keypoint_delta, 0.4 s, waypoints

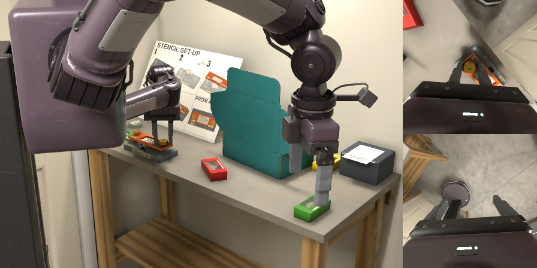R 173 431 842, 0 100 0, 19 0 -98, 110. L -126 691 1641, 0 100 0, -100 0 0, 35. Base. Camera 753, 0 38 93, 100 1 0

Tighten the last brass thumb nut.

R500500500 L500500499516500505486500497 B500500500
